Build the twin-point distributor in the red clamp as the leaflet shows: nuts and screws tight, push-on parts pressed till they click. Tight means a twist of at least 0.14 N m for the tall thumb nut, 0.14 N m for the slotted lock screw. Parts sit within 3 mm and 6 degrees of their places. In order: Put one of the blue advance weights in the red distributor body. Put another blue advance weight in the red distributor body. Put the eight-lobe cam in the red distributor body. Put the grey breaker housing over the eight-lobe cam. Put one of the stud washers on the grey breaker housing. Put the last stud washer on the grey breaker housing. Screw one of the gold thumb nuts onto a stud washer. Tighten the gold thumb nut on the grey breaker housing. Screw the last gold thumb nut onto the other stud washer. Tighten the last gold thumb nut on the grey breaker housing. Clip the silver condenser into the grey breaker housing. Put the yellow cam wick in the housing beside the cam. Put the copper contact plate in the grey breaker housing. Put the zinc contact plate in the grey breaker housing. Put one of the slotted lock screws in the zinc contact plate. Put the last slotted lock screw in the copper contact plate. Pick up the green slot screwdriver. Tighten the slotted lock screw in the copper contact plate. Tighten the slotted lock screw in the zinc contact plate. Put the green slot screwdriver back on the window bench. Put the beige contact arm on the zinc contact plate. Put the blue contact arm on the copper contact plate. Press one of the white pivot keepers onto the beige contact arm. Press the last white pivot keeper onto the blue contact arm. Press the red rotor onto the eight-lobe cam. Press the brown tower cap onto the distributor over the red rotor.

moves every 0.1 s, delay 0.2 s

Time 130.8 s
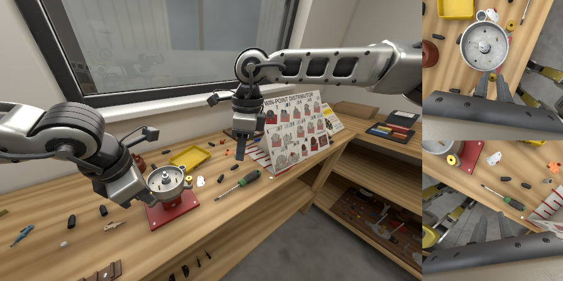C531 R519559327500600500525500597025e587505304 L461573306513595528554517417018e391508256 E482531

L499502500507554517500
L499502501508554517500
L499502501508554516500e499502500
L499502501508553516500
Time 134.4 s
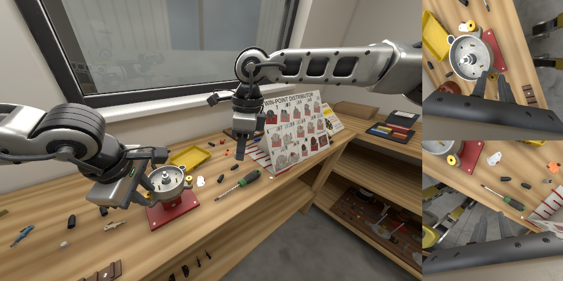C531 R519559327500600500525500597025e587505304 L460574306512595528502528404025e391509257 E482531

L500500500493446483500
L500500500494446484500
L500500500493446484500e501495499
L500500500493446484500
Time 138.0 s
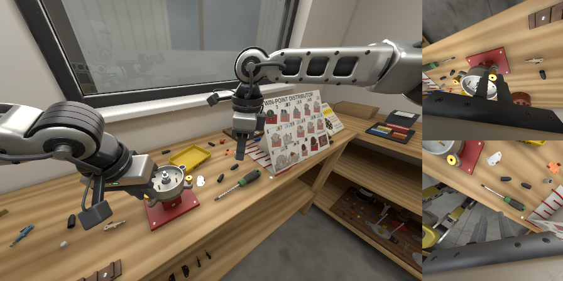C531 R519559327500600500525500597025e587505304 L461573306512595529401509512018e391511257 E482531

L499502501506550516500e501501501
L499501501504532511500
hold
L500501501501502502500
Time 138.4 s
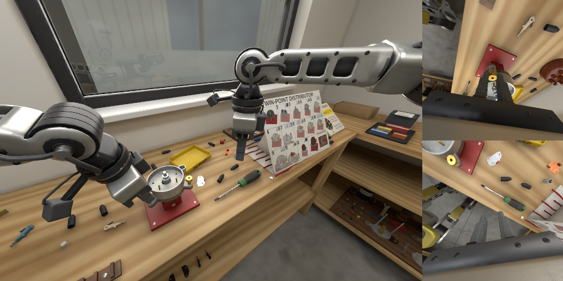C531 R519559327500600500525500597025e587505304 L461573306513595528435487575018e390512257 E482531

hold
hold
L500501501501500501510
L500501501501500501507
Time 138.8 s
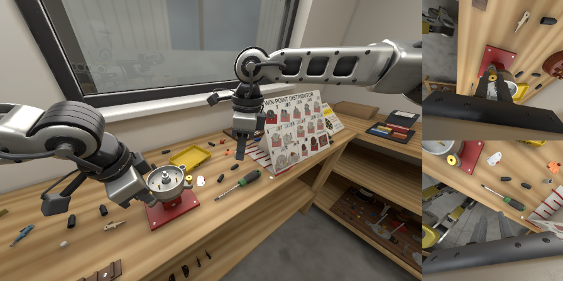C531 R519558327500600500525500597025e587505304 L461573306513595528439486578018e390511257 E482531

L500501500501496499500
L500500500498478494500
L500500500495458488500
L500500500494448484500e501496499
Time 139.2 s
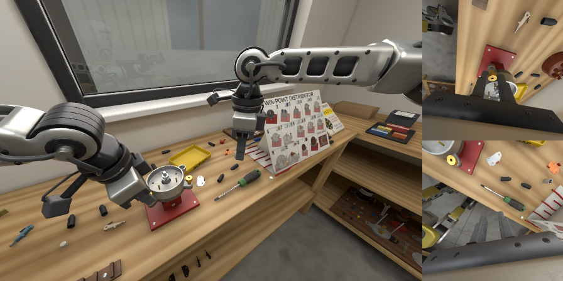C531 R519559327500600500525500597025e587505303 L460573306512595529435486574025e390511257 E482531

L500500500493446484500
L500500500493446484500
L500500500493446483500
L500500500494446483500e500497498
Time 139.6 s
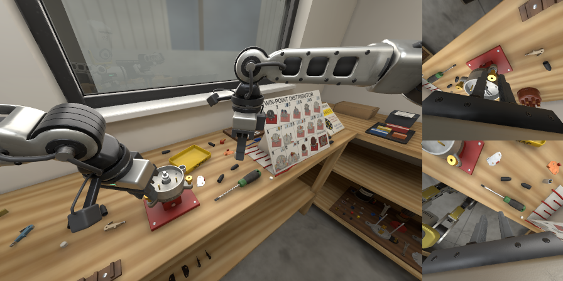C531 R519559327500600500525500597025e587505304 L460574306511595528401509510025e391510257 E482531

L500500500494446484500
L501500500493446484500
R500500500 L500500500493446483500e501497499
L499500500493446483500
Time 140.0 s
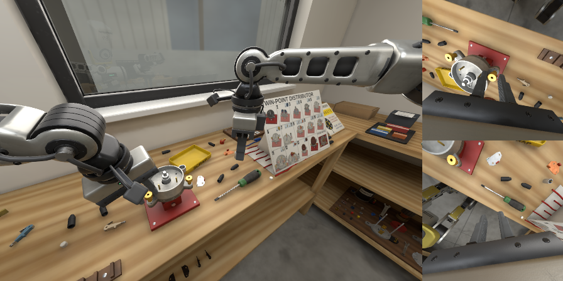C531 R519559327500600500525500597025e587505304 L460574306512595529428528437025e391510257 E482531

L499500500493446484500
L500500500493446484500
L501500500494446484500e502496500
L500500500494446484500
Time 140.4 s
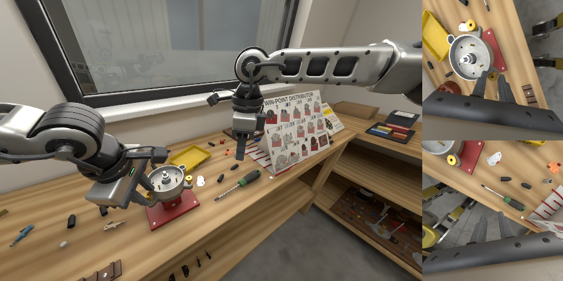C531 R519559327500600500525500597025e587505304 L460574306512595528502528404025e391509257 E482531

L500500500493446484500
L500500500493446483500e501496499
L500500500494446484500
L500500500494446484500
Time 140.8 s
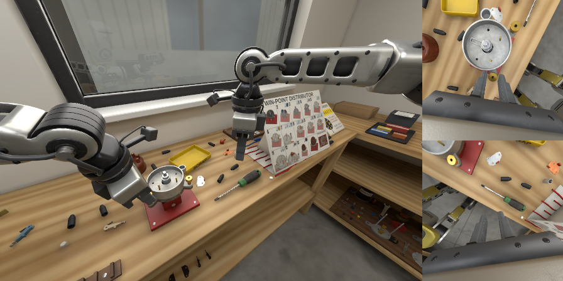C531 R519559327500600500525500597025e587505304 L460574306512595528575510434025e392508257 E482531

L500500500493446484500e501497499
L500500500493445483500
L500500500494449484500
L500500500496468490500
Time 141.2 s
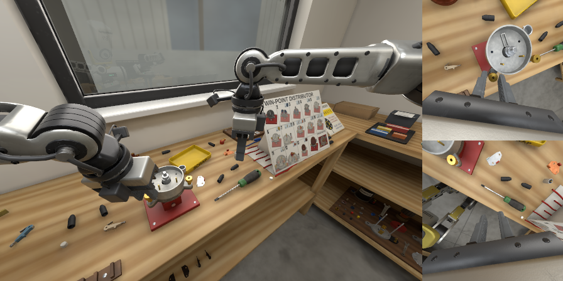C531 R519559327500600500525500597025e587505304 L460574306512595529599486507025e392506256 E482531

L500500500498488497500
hold
L500500500500500500475
hold
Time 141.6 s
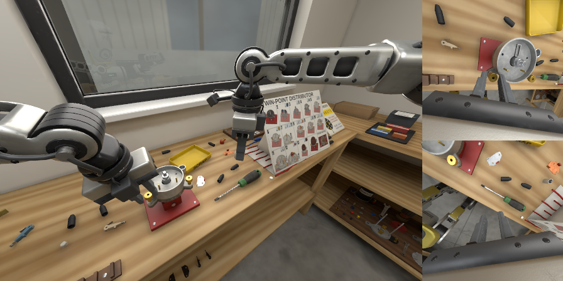C531 R519559327500600500525500597025e587505303 L461574306512595528586476545025e392506256 E482531

hold
hold
L500500500501504501500
L500500500503522506500e500498499
L500500500505542512500
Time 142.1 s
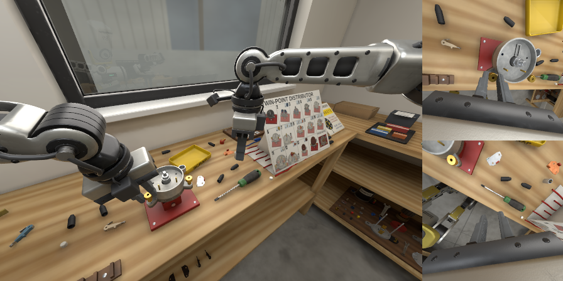C531 R519559327500600500525500597025e587505304 L460574306512595528586476545019e392506256 E482531

L500500500506552516500
L499501500507554516500
L499501500507554516500e499503500
L499501501507554516500
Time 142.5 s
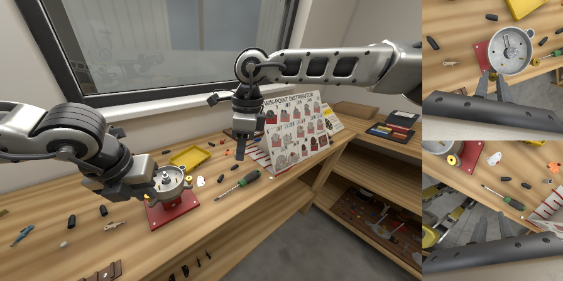C531 R519559327500600500525500597025e587505304 L461573306512595528599489496018e392506256 E482531

L499501501507554517500
L499501500508554517500e501501501
L499501501508554518500
L499501501508554518500
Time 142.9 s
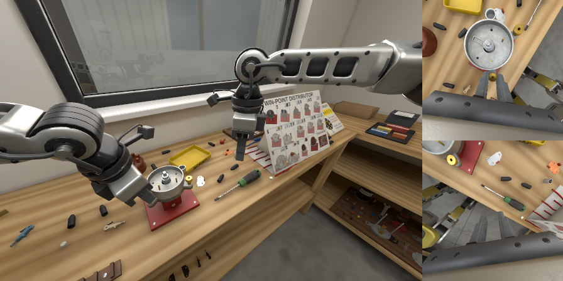C531 R519559327500600500525500597025e587505304 L461573306513595528566512426018e391508256 E482531

L499502501508554517500
L499502501508554516500e499502500
L499502501508554517500
L499502501508555517500
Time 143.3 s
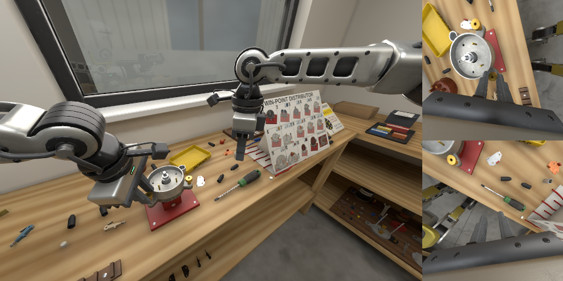C531 R519559327500600500525500597025e587505304 L461573306512595528491529405018e391509257 E482531

L499502501507555517500
L499502501506554517500e500502501
L499503501507554517500
L500503501507554517500
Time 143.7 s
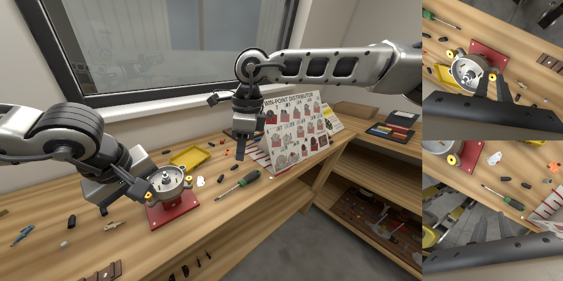C531 R519559327500600500525500597025e587505304 L461573306512595529420527446018e391510257 E482531

L500503501506554517500e501501502
L500503501506554517500
L499504501507554517500
L499504501507550516500e501501502
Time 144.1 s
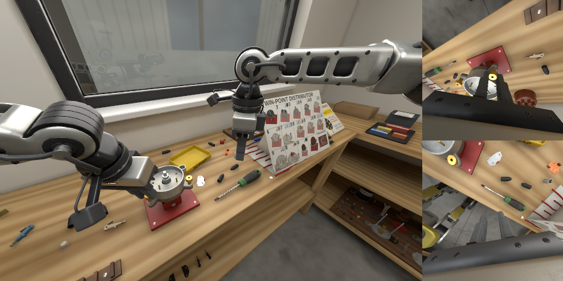C531 R519559327500600500525500597025e587505304 L461573306512595529403506522017e391511257 E482531

L499503501504532511500
hold
L500503501501502502500
hold
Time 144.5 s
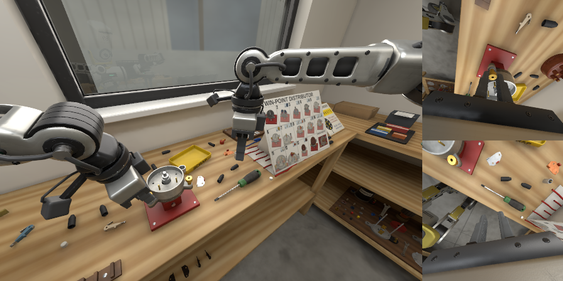C531 R519559327500600500525500597025e587505304 L460573306513595528437486576018e390511257 E482531

L500503501501500501510
L499503501500500501507
hold
hold
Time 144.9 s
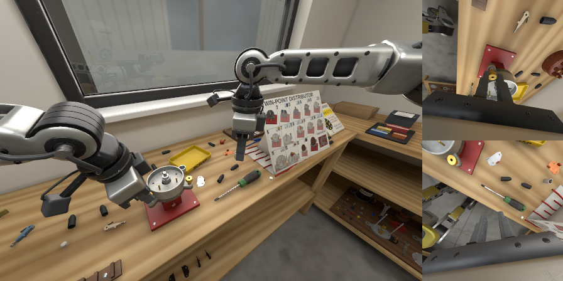C531 R519559327500600500525500597025e587505304 L461573306512595528439485578020e390511257 E482531

L501500500500496499500
L501500500498478493500
L500500500495458487500
L499500500494448484500e500497498
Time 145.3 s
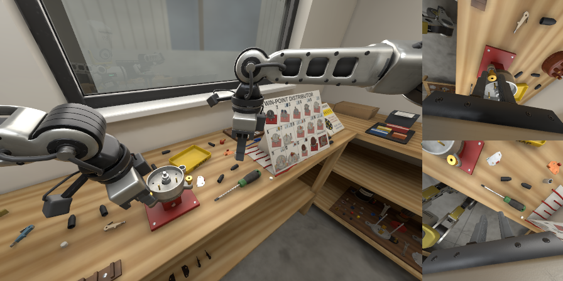C531 R519559327500600500525500597025e587505304 L460574306512595528437485577025e391511258 E482531

L500500500494446484500
L501499500493446484500
L500499500493446484500
L500500500493446483500e501497499
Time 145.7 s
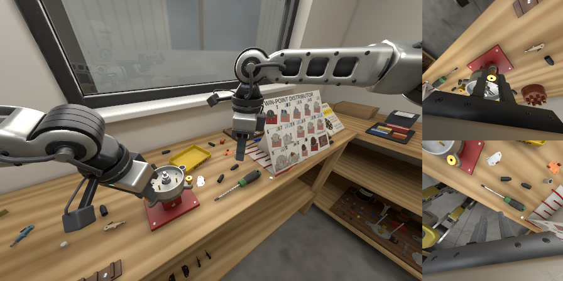C531 R519559327500600500525500597025e587505304 L460574306512595529402506520025e391511257 E482531

L500501500494446483500
L500500500494446484500
L500500500493446484500e501497500
L500500500493446483500
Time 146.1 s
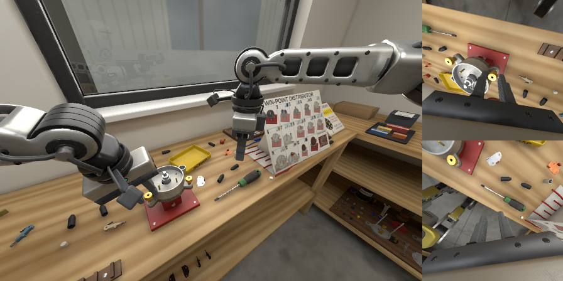C531 R519559327500600500525500597025e587505304 L461574306512595529422527444025e391510257 E482531

L500500500493446483500
L500500500493446484500e501496499
L500500500493446484500
L500500500494446484500
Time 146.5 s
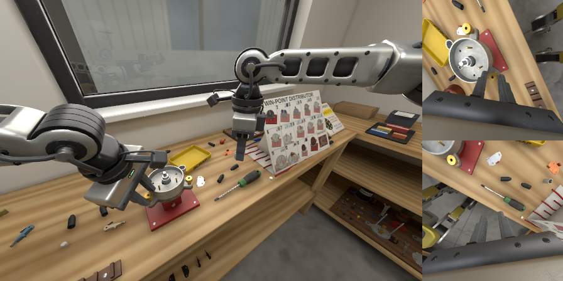C531 R519559327500600500525500597025e587505304 L460574306512595528492530405025e391509257 E482531

L500500500494446484500e501497499
L500500500493446484500
L500500500493446483500
L500500500493446483500e502495499
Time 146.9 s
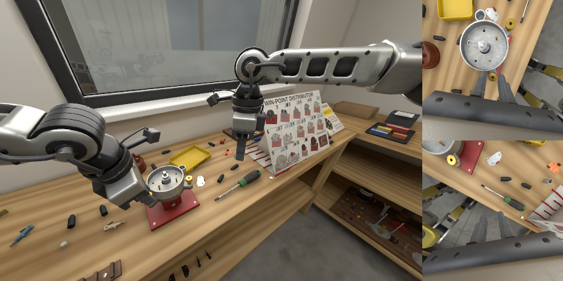C531 R519559327500600500525500597025e587505304 L460574306512595529568514427025e392508257 E482531

L500500500493446484500
L500500500493446484500
L500500500494449485500
L500500500496467491500
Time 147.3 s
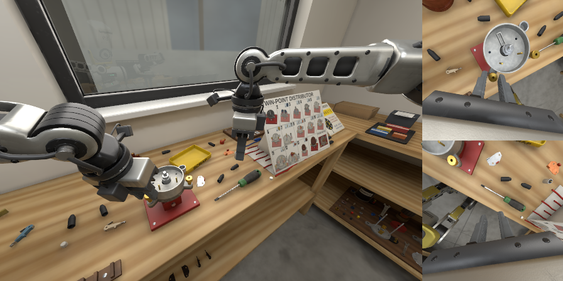C531 R519559327500600500525500597025e587505304 L461574306512595528599488497025e392506256 E482531

L500500500
L500500500500498499500
L500500500500500500492
hold
